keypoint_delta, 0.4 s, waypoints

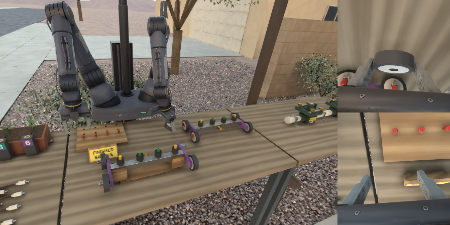R -387 511 744, 1 100 0, 92 -1 39, 82. L 44 577 919, 26 95 14, -47 0 88, 69. Base. Camera 641, 3 47 88, 100 -6 0

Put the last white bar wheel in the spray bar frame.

R501500500499500500499500500 L559489479448511460434511475 B500500500
